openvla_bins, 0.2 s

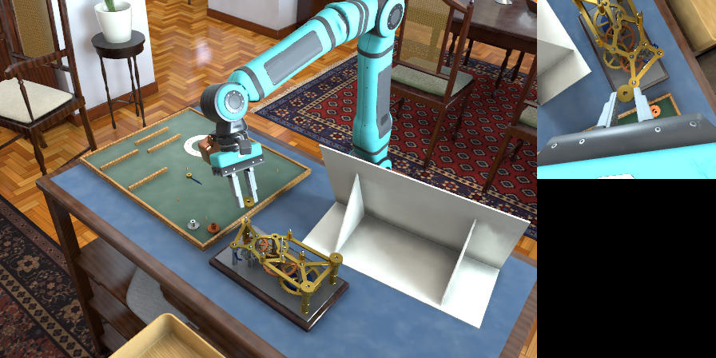R -50 47 1081, 20 95 24, -81 30 -50, 26. Base. Camera 820, 3 -79 -61

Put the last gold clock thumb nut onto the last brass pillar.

126 133 121 106 145 116 0 128 128 128
